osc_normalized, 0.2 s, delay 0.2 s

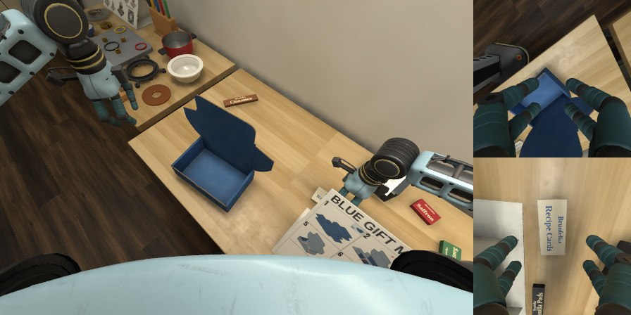R 318 -330 108, -1 0 -100, 77 -64 -1, 83, tips 18 -50 131, 19 50 131, -19 50 131, -19 -50 131. L 460 270 316, 0 0 -100, 99 14 0, 32, tips 18 24 131, 19 -24 131, -19 -23 132, -19 24 132. Base. Head 0 60. Camera 119 -1 694, 49 0 -87, -1 -100 0

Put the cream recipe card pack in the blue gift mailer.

[0.000, 0.000, 0.000, 0.000, 0.000, 0.000, -0.50, 0.000, 0.000, 0.000, 0.000, 0.000, 0.000, 0.000, 0.000, 0.000, 0.000, 0.000, 0.000, 0.000, 0.000, 0.000, 0.000, 0.000, 0.000, 0.43, 0.000, 0.000, 0.000, 0.000, 0.000, 0.000, 0.000, 0.000, 0.000, 0.000, 0.000, 0.000, 0.000, 0.000, 0.000, 0.000, 0.000]
